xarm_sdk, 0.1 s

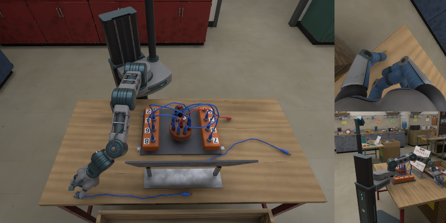R 513 -595 61, -20 -59 -78, -91 41 -8, 27, tips 0 -26 158, -15 0 129, 0 20 157, 23 0 97. Base. Camera 976 -404 990, -52 35 -78, 56 83 0
arm.set_servo_cartesian([512.8, -594.8, 61.3, -174.0, -38.3, -118.2])
arm.set_gripper_position(144)
arm.move_thumb(0.0, -26.2, 157.6)
arm.move_index(-14.9, 0.0, 129.4)
arm.move_middle(0.0, 20.1, 157.3)
arm.move_ring(22.7, 0.0, 97.0)
base.move(0.0, 0.0, 0.0)

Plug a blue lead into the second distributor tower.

arm.set_servo_cartesian([527.7, -597.5, 55.8, -173.5, -39.5, -118.5])
arm.set_gripper_position(143)
arm.move_index(-17.2, 0.0, 127.1)
arm.move_middle(0.0, 19.8, 157.2)
arm.move_ring(23.5, 0.0, 99.4)
base.move(0.1, 0.0, 0.0)
